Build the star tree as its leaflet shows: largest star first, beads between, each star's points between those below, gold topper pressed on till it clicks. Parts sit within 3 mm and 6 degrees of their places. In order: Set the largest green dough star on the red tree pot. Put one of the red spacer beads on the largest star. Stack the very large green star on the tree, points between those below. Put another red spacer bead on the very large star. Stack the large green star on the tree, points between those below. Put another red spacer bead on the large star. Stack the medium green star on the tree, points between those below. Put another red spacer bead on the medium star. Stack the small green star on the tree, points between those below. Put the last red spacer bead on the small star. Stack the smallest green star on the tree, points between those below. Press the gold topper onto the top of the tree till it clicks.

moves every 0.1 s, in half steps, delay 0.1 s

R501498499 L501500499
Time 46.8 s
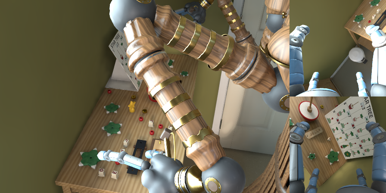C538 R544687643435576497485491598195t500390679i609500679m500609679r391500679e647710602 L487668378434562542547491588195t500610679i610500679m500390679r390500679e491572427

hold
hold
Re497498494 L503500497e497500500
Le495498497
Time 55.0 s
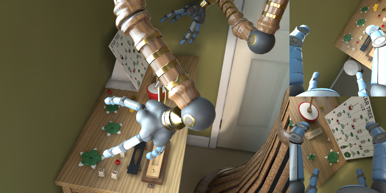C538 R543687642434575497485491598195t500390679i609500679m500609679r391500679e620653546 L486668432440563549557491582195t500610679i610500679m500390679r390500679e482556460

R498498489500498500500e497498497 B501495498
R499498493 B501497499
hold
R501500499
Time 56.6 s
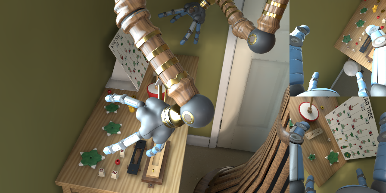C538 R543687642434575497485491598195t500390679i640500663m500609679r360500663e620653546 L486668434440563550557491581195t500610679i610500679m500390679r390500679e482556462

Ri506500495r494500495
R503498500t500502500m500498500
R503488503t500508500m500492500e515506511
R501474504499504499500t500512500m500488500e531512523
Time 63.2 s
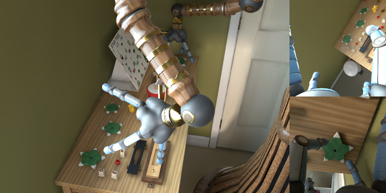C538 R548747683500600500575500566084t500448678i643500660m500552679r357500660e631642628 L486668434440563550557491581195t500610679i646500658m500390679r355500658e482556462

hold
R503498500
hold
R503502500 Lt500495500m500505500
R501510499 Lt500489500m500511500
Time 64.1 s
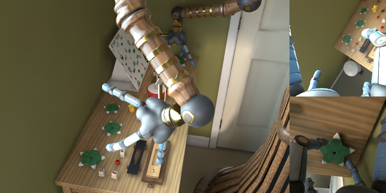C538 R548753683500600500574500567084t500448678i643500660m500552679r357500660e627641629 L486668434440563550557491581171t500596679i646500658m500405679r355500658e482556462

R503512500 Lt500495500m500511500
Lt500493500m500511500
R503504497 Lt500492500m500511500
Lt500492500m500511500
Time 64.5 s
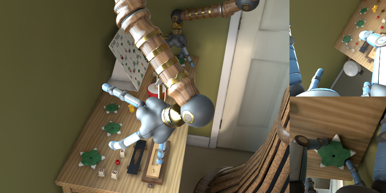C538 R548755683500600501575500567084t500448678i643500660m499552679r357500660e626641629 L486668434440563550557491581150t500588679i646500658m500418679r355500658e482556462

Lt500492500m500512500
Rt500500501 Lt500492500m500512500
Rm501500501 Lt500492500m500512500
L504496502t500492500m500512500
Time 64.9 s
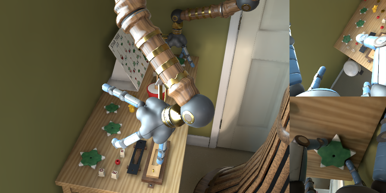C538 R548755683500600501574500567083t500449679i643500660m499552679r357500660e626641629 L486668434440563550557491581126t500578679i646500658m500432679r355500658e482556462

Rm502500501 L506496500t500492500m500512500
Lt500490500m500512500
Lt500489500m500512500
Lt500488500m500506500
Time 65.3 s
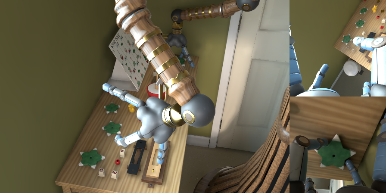C538 R548754683500600500575500567083t500449679i643500660m499552679r357500660e627641629 L486668434440563550557491581104t500569679i646500658m500445679r355500658e482556462

Rt500499500m502500500 Lt500488500m500505500
Lt500487500
Lt500497499m500506499
Lt500490496i495500504m500517494r505500504
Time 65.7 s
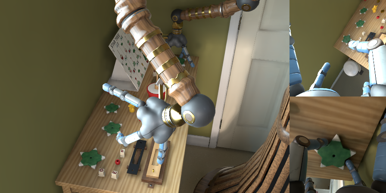C538 R548755683500600500575500567083t500449679i643500660m499552679r357500660e626641629 L486668434440563550557491581079t500551679i646500658m500453679r355500658e482556462

Rt500502500i503500498m502498500r497500498 Lt500496500i501500500m500499500r499500499
R503502497t500505500m501495500 Lt500492499i498500502m500506498r502500502
R502500496 Lt500501502i503500498m500491503r497500498
Rt500505500
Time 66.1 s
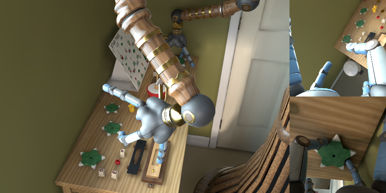C538 R548755683500600500575500567079t500451679i645500658m500549679r355500658e627641629 L486668434440563550557491581065t500545678i645500659m500460677r355500659e482556462

Rt500505500m500495500
Rt500505500
Rt500502499m500497499
R504504499t500506498i495500504m500490497r505500504 Lm500499500
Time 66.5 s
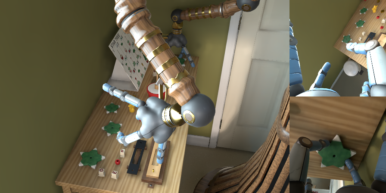C538 R547754683500600500574500567073t500455679i646500657m500547679r354500657e627641629 L486668434440563550557491581074t500547679i645500658m500454679r355500659e482556462

R504508499t500511496i492500506m499483494r508500506
Rt500512496i492500506m499482494r508500506
Rt500513496i492500506r508500506
R504500499i492500506m500484495r508500506
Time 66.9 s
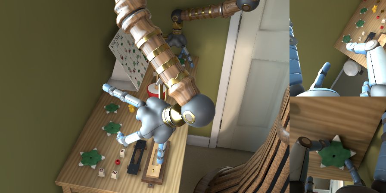C538 R547755683499600500574500567069t500456678i637500664m500545678r363500664e627641629 L486668434440563550557491581075t500547679i645500658m500453679r355500659e482556462

R504492499i492500505r508500505
R504482499i492500505m500484495r508500505
R501472499i492500505r508500505
R503466497t500511496i493500504m500483494r507500504
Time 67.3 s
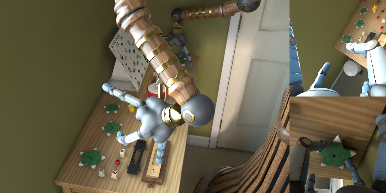C538 R548752683500600500574500567067t500458678i628500670m500544678r372500670e629642628 L486668434440563550557491581075t500547679i645500658m500453679r355500659e482556462

R503460495i493500504r507500504e511498506
R507462478t500511496i493500504r507500504
R511468458499498499500
R516482434499496499500i494500503m500484495r506500503
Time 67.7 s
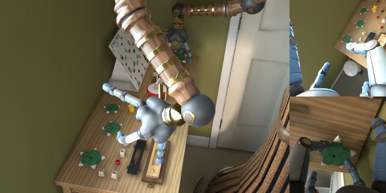C538 R548745679500600500574500567065t500458678i620500675m500543678r380500675e633644626 L486668434440563550557491581075t500547679i645500658m500453679r355500659e482556462

R518492422499496499500
R520500415499496499500
R522502413500496500500e521532425
R522504413500496500500t500512496
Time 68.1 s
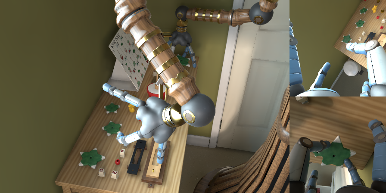C538 R553743660499600500572500570063t500459678i616500677m500541678r384500677e641653607 L486668434440563550557491581075t500547679i645500658m500453679r355500659e482556462

R520508420499496499500
R513520443500496497500
R507532469
R506534489
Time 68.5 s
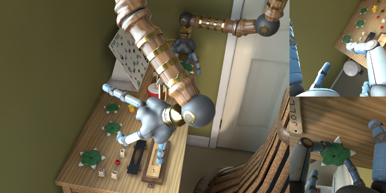C538 R555746648499600500570500571061t500460678i616500677m500541678r384500677e642657593 L486668434440563550557491581075t500547679i645500658m500453679r355500659e482556462

R504528499m500484494
R504520502
R503512500
R504506499
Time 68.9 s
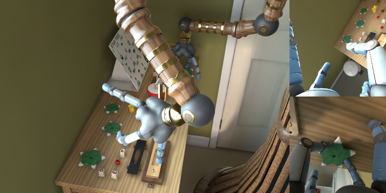C538 R555752648500600500570499571060t500461678i616500677m500540678r384500677e641657593 L486668434440563550557491581075t500547679i645500658m500453679r355500659e482556462

R504500499499500501500
hold
hold
Rt500508497m500488496
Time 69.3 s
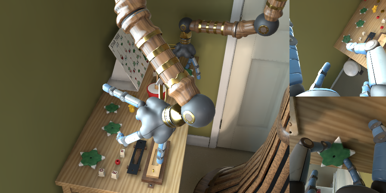C538 R555752648500600500570500571059t500461678i616500677m500540677r384500677e641657593 L486668434440563550557491581075t500547679i645500658m500453679r355500659e482556462

Rt500503499m500496499
R501498499t500499500m500501500
Rt500498500m500501500
R503498500t500498500m500502500
R503500500t500498500m500502500
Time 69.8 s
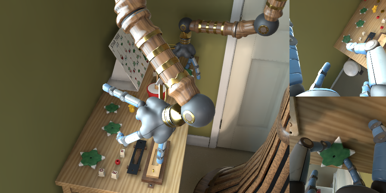C538 R555752648500600500570500571063t500459678i616500677m500541678r384500677e641657593 L486668434440563550557491581075t500547679i645500658m500453679r355500659e482556462

R503502500t500495500i504500498m500505500r496500498
R503504500t500486501i515500492m500512501r485500492
Rt500481501i520500488m500517501r480500488
Rt500481501i520500488m500520501r480500488
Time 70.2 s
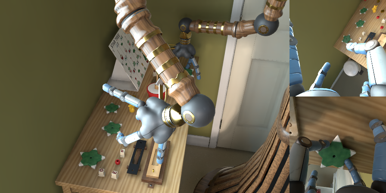C538 R555753648500600500570500571080t500449678i624500673m500549678r376500673e641657594 L486668434440563550557491581075t500547679i645500658m500453679r355500659e482556462

Rt500486500i516500489m500516500r484500489
Ri510500492r490500492
Ri505500495r495500495
R504500499500498500500i503500497m500502500r497500497
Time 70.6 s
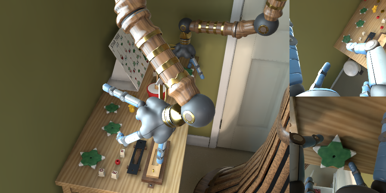C538 R555753648500600500570500571115t500432679i643500660m500567679r357500660e641657594 L486668434440563550557491581075t500547679i645500658m500453679r355500659e482556462

R503500495500494500500
R502500490500490500500r498500499e503500506
R501500480500482500500e503500497
R503502476500474500500e501502489
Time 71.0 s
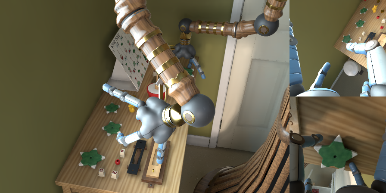C538 R555753646500600500565500576117t500432679i645500658m500568679r353500657e641657592 L486668434440563550557491581075t500547679i645500658m500453679r355500659e482556462

R504502478500472500500e501502483
R509500486500472500500e499504484
R510500491500478500500e501502489
R510502496500486500500
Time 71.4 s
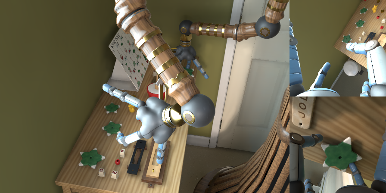C538 R555754642500600500550500587117t500432679i646500658m500568679r354500657e641658588 L486668434440563550557491581075t500547679i645500658m500453679r355500659e482556462

R507500499500494500500
hold
hold
hold
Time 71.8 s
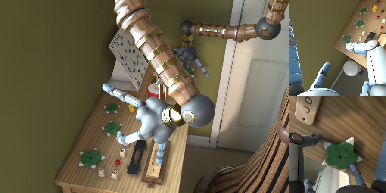C538 R556754642500600500544500590117t500432679i646500658m500568679r354500657e641658586 L486668434440563550557491581075t500547679i645500658m500453679r355500659e482556462

hold
R506500500
R507500499
hold
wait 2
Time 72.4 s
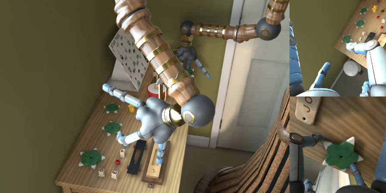C538 R556754641500600500544500590117t500432679i646500658m500568679r354500657e641658585 L486668434440563550557491581075t500547679i645500658m500453679r355500659e482556462

Rt500506500m500494500
Rt500511500m500489500
Rt500503500i499500501m500496500r501500501
Rt500502499i495500504m500495499r504500504
Rt500504499i493500506m500493499r506500505
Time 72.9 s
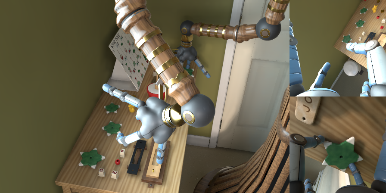C538 R556754642500600500544500590107t500437679i645500658m500564679r354500658e641658585 L486668434440563550557491581075t500547679i645500658m500453679r355500659e482556462

Ri493500506r507500505
Ri493500505r506500504
Ri492500506r507500505
R503496500i492500505r507500505
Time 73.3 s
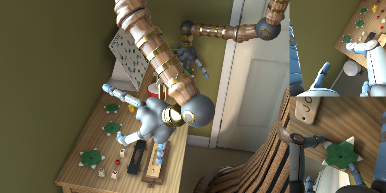C538 R557754642500600500544500590105t500438678i638500664m500562679r362500664e641658585 L486668434440563550557491581075t500547679i645500658m500453679r355500659e482556462

R503492500
R504486499i497500502r505500503
R504480499
R504476499
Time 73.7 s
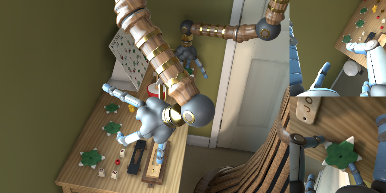C538 R556752642500600500544500590104t500438678i630500669m500562679r369500669e640658583 L486668434440563550557491581075t500547679i645500658m500453679r355500659e482556462

R504474499
R506480500
hold
hold
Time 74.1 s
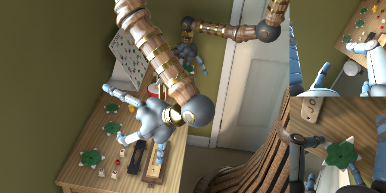C538 R557748642500600500544500590103t500438678i630500670m500561679r371500670e639659580 L486668434440563550557491581075t500547679i645500658m500453679r355500659e482556462

hold
hold
R503498497
hold
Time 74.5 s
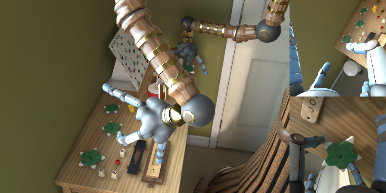C538 R557748642500600500544500590103t500439678i630500670m500561679r371500670e639659580 L486668434440563550557491581075t500547679i645500658m500453679r355500659e482556462

R503498497t500504500
hold
hold
Rm500494499
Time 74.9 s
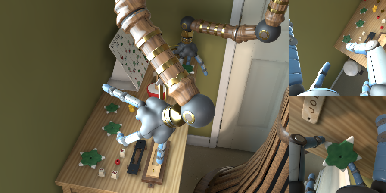C538 R556748641500600500544500590102t500439679i630500670m500561679r371500670e639659580 L486668434440563550557491581075t500547679i645500658m500453679r355500659e482556462

R503496500
R503484500
R503466497
R499438490
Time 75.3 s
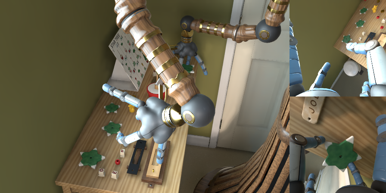C538 R556746642500600500544500590101t500439679i630500670m500560679r371500670e639659580 L486668434440563550557491581075t500547679i645500658m500453679r355500659e482556462

R492414483500502500500t500504499
R483404472
R475402463501504499500
R470406455
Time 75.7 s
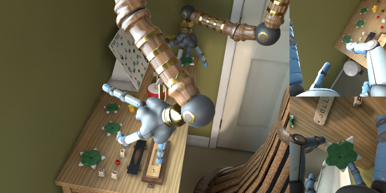C538 R553727637499600500545500589100t500440679i630500670m500560679r371500670e636659574 L486668434440563550557491581075t500547679i645500658m500453679r355500659e482556462

R464414449499502499500
R459422443497502500500
R455426438497504500500e507486609
R448432431e492476623
